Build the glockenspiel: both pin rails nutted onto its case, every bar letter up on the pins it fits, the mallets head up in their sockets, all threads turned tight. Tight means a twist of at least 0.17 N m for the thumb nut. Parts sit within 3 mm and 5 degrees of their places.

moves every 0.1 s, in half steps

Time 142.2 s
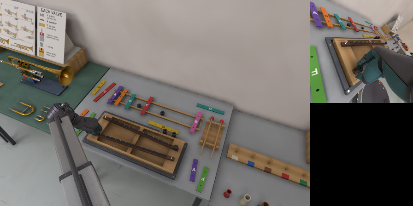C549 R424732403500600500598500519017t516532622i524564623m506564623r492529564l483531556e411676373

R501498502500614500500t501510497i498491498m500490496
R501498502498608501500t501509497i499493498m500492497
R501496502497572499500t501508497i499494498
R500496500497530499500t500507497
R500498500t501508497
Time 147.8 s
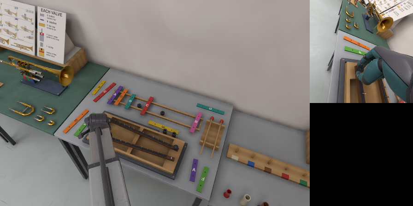C549 R424732403500600499441501581016t514531621i523562622m506564623r492528566l483531558e450675358

R498498496502592499500
R497498499502594499500
R497498499502602499500
R497496499501608497500t505515495i499491498m500487495r500501498
R498496501501612497500
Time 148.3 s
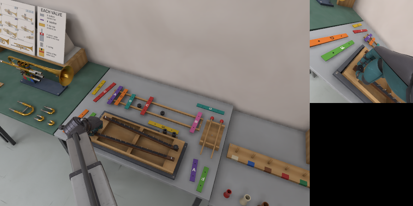C549 R424732403500600499533501594016t515533621i523563623m506565623r492528564l483531556e430675354

R498498501501614497500
R498498501502612499500
R498496501501614497500t504514495
R500498500499614498500t504512496
R500498500499614498500m499488495
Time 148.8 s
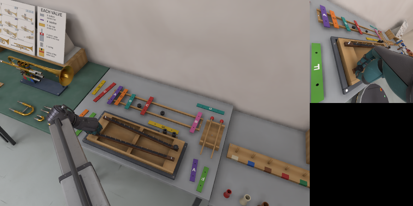C549 R424732403500600500595500531016t515532621i524563623m506565623r492528564l483531556e411676372

R500498500500614500500i498491498
R500498500498612501500t504511496i498492498m499490496
R500496500498578501500m500490496
R500496500497534499500
Rt507511496i498493498
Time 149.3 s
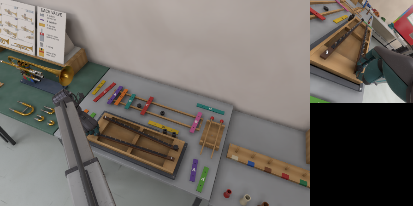C549 R424732403501600500586500449016t513532621i524562623m506564623r492528564l483531556e410677392

hold
Rt506510497i498494498m499491496
R499498498499500503500t503504499i499497500m500496499
Rt500499500i500500501m500501500r500499500
R499494498501488502500r500500499
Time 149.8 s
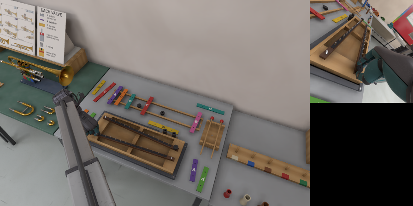C549 R424732403500600500586500450019t513531621i525564623m506566623r492528564l483531556e410677393

R501492497501472502500t500499500i500501500r500500499
R501490497500442500500t500499500m500500499r500501500
R499488498500410500500t500497500i500503500m500502500r500500501l500500501
R499492498500392500500t500497500i500505500m500503500
R502494499500388500500i500504499m500503500
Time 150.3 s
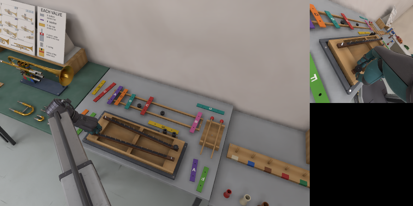C549 R423730403500600499599501516025t513528621i525569624m506568623r492528565l483531557e410675377

R502498499502388499500i499500499m500501500l500500501
R502498499503388501500t501499500r499501505l500500506
R501498497503388501500i499499500l500500509
R501498497501388502500t501499500l500499508
R503498496501386502500r500502505l500501507
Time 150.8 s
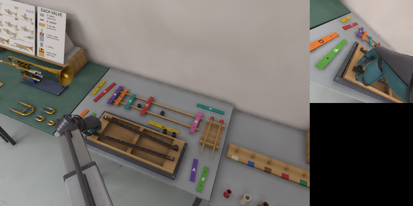C549 R423730402500600499540501592027t514527621i524568623m506569623r492529571l482531565e426674356

R504498498501388502500t501500501r500502505l500501506
R504498498502394504500r500501503l500502504
R504498500502404504500r500500502
R504502500502406504500
R504506500502406504500
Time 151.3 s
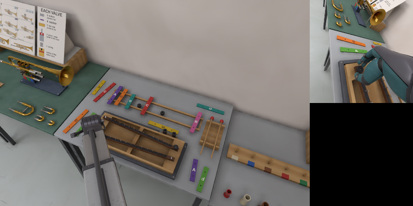C549 R423731402501600499452501588027t515527622i524568623m506569623r492531577l482532569e447674356

R504508503502412504500i500501500r500500501l501500501
R504504503502444504500
hold
hold
hold
hold
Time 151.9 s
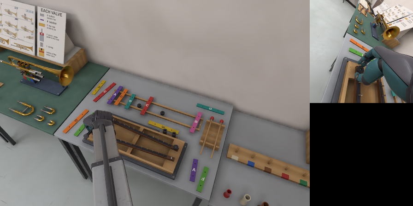C549 R423731402500600500426499567027t515527622i524569623m506569623r492531578l482532570e455675363

R503500501
R504500500l500500501
R504500500
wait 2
Rt500504500i500497500m500496500
Rt500506500i500495500m500495500
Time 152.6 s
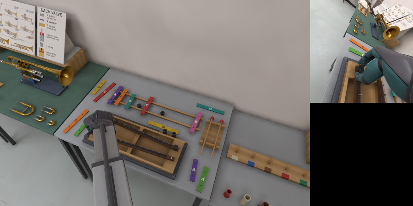C549 R424732402499600500426499567023t515529622i524568623m506567623r492531578l482532571e455675363

Rt500506500i500495500m500495500
Rt500501500i500495500
Rt501507497m500496498l501500500
Rt502520492i499492498m500490496r500499497l501500497
Rt504530486i498487496m499485493r500499496l502499496
Rt503530486m499484493r500499496
Rt502522491i498492498m499487495r500499496l502499496
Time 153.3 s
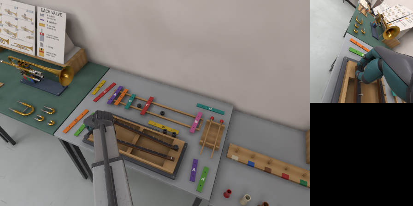C549 R424732402500600500426499567015t515533622i524560622m506564623r492530575l483531567e455676363

Rt503525489i498491497m500486494r500499496l501499496
R501498502500516500500t503527487i498489496m500484493r500499496l501499496
R501498502500544500500t503529486r500499496l501499496
R503498501500566500500t503528487i498490497r500499496l501500497
R503498501500574500500t504525490i498492498m498485494r500499496l501500498
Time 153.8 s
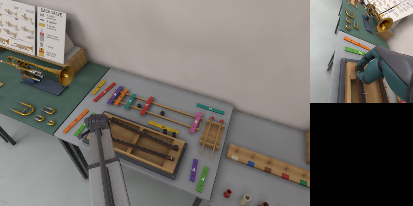C549 R423732402500600500441500581015t513532622i524560622m507565623r492529570l484530561e451675358

R503498501502576499500t507519493i498495499m498486495r500499496l500501498
R503498501502576499500t509520492i498494499m498484494r500500496
R503498501502576499500t511521492i498494498m499484493l500501499
R504498503502578499500t512522491i498492498m499483493l500501499
R504498503501576497500t513521492i498493498r499501498
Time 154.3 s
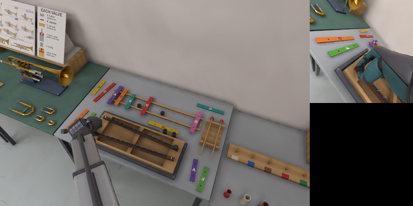C549 R423732402499600501511499599014t511534621i524559622m507567624r492528566l483531557e436675353

R507498501499576498500t511520492r499501498
R509498500499578498500t508520492i499497499m498482492r500501498
R511498499499578498500t502515493i499499499
R512498497499578498500t498510496r500500498
R513496494499578498500t496509496m498479490
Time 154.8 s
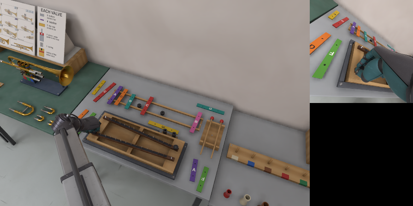C549 R422732404500600501571499570007t521539620i523556621m506567623r492529564l483531557e419676360

R511498495497578499500t496514494i499497499m499478490
R510500493497580499500t497517492
R511498490497564499500t499522489i499496499m499482493
R509498487496532500500t499520490m498483493
hold
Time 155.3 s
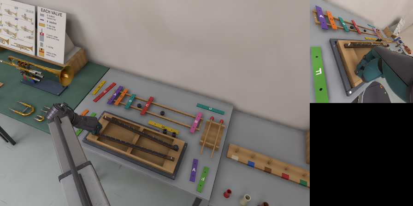C549 R423732405501600502597499525005t519539620i522551619m507567624r492529564l483531557e411676372

Rt499518491m499483493
Rt499517492i499500500m499483494
Rt499509496m500491497r500500499
Rt500500499i500499500m499500500r500500499
Rt500499500i500501500m499500500r499500500
Rm499500500r499500500
Rt499500500i500502500m500500499r500500499
Rt499499500i500502500m500501499r500500499
Rt499495500i500507501m500504499r500500501l500500501
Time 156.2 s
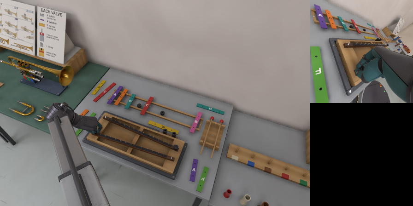C549 R423732404501600501597499523009t520537620i524553620m506570624r492529564l483531557e410676373

Rt497486501i501517503m500507499r500500505l499501504
Rt496486501i501522503m500504499r499501510l500500506
Rt496492501i500525503m500500499l500500509
Ri498512501m500497500r499502507l500501507
Ri499500500m500497500r500502504l500501506
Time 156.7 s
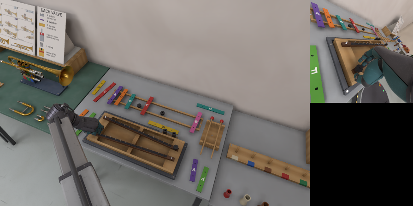C549 R424731402501600500597499523037t516523621i525577623m506574622r491530574l482531565e411676372

Ri499494500l500501502
Ri500494500r500501501l500500502
Rm500499500r500500501l500500502
Rl500500503
Ri500499500m500498501
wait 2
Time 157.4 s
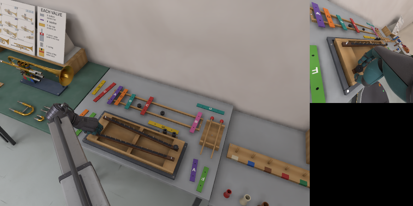C549 R424731403501600500597499523033t515523622i524572623m506572623r491531579l482532570e411676372

R507484501i500499500m500498499
R518470500t500505500i500497500m500496499r500500498l501500499
R551464500t501509498i500495499m500495498r500499496l501499497
R582472500500502500500t500500501i500501500m500501500r500500499l500500501
R603478502t500497501i500502500r500500501l500501502
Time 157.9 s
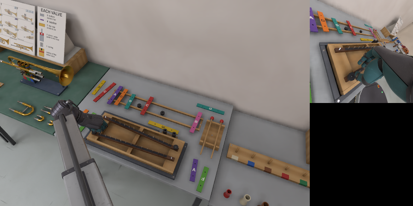C549 R430726403501600500597499523023t516529621i523568623m506567622r491531577l482531568e419671372

R607484502500504500500l500501502
R611492500500506500500
R612496502500506500500
R612500502500506500500
R614500501500506500500
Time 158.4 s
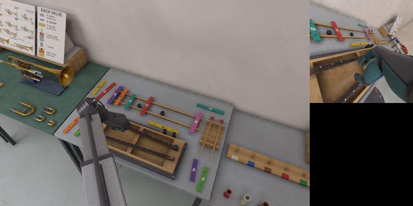C549 R461724403500600500598500518030t515525622i524570623m506570623r491531578l482532570e444669371

R614500501502506499500
R612500502501506497500
R609500501499506498500
R612500502500506500500
R611500500500506500500
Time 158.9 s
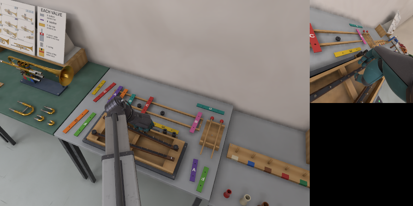C549 R490724403500600500599500513030t515525622i524570623m506571623r491531578l482532570e468669372

R612500502499506498500
R612500502501506497500
R609500501502506499500
R611502500500506500500
R612502502500506500500
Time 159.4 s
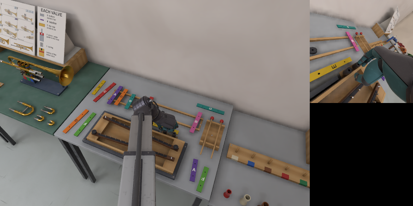C549 R519724403500600500600500508030t515525622i524570623m506571623r491531578l482532570e492669373

R612506502502506499500
R609508501501506497500
R609512501499506498500
R603514502
R565510502500502500500
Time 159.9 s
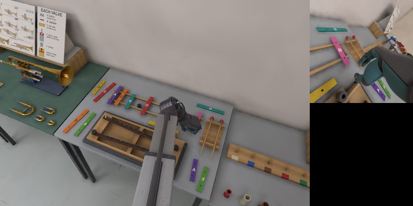C549 R544726403500600500600500503030t515525622i524570623m506571623r491531578l482532570e516671375

R525502501502502499500
R502498499
hold
hold
hold
R500500500
